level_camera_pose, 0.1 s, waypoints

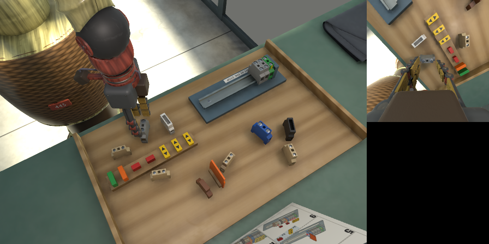R -139 556 326, 0 100 0, -5 0 -100, 48. Camera 644, -4 87 50, 100 5 0
R465639332500600500495500400048

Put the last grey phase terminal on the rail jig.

R465642332500600500495500400027
